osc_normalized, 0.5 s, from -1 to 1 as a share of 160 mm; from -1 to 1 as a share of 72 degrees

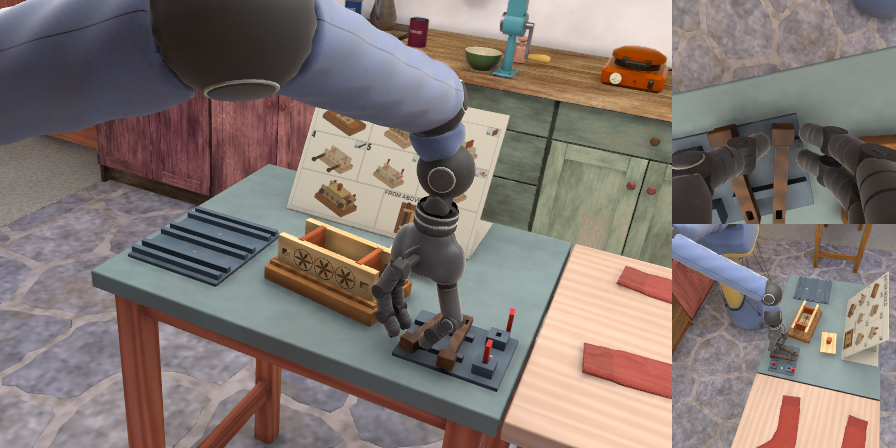R 451 -873 45, 2 5 -100, 39 92 5, 28, tips 0 -26 176, 15 24 178, -15 25 178. Base. Camera -415 -999 652, 85 26 -45, 32 -95 7

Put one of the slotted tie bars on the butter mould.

[-0.006, -0.008, -0.043, 0.000, 0.000, 0.000, 0.64, 0.000, 0.000, 0.000, 0.000, 0.000, 0.000, 0.000, 0.000, 0.000, 0.000, 0.000, 0.000]
